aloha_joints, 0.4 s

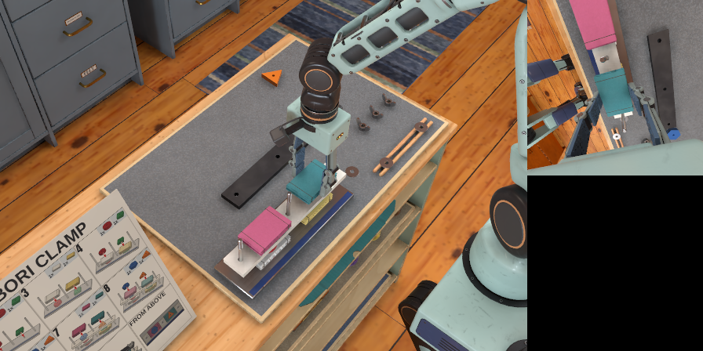R joints 31 21 41 125 -21 41 -66, 408 34 127, 0 0 -100, 100 0 0, 55. Torso joints 311. Base. Camera -1 648 1064, 40 -47 -79, -75 -66 0
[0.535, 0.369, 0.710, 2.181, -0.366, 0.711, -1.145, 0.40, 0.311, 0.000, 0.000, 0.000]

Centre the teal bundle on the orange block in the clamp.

[0.519, 0.385, 0.694, 2.187, -0.388, 0.689, -1.125, 0.33, 0.311, 0.000, 0.000, 0.000]
